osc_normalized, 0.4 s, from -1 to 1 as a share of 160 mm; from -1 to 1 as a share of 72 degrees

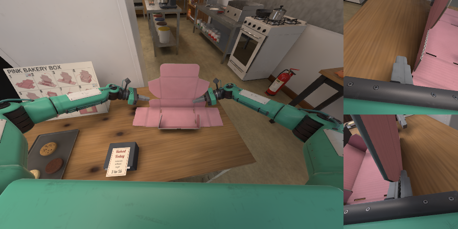R 653 -131 61, -4 93 -35, 100 3 -4, 2. L 677 172 48, 24 -85 -47, -96 -27 -1, 0. Base. Camera 132 2 574, 62 1 -78, 2 -100 0

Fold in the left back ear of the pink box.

[0.001, -0.002, 0.001, 0.000, 0.000, 0.000, 0.99, -0.136, -0.242, -0.020, -0.037, -0.007, -0.080, 0.71, 0.000, 0.000, 0.000]
